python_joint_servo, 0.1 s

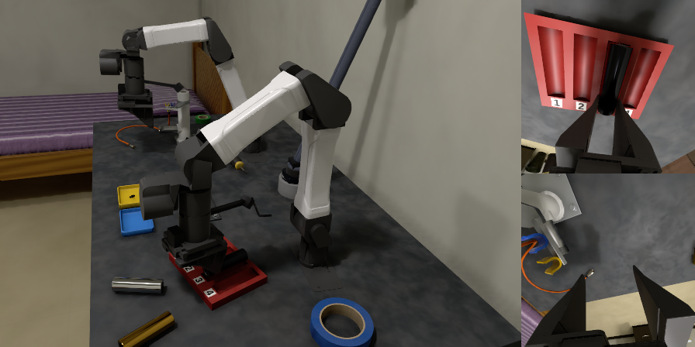R joints 1 22 76 79 91 1, 397 -298 126, 4 -2 -100, 1 100 -2, 75. L joints -9 1 121 56 91 14, 290 326 43, 3 2 -100, -38 93 0, 27. Camera 385 956 591, -25 -85 -47, -97 25 6
right.servo_j([0.011, 0.388, 1.334, 1.381, 1.587, 0.016])
right.gripper.move(0.075)
left.servo_j([-0.150, 0.024, 2.109, 0.976, 1.583, 0.238])
left.gripper.move(0.027)

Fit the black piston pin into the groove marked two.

left.servo_j([-0.136, 0.000, 2.056, 1.032, 1.583, 0.259])
left.gripper.move(0.017)
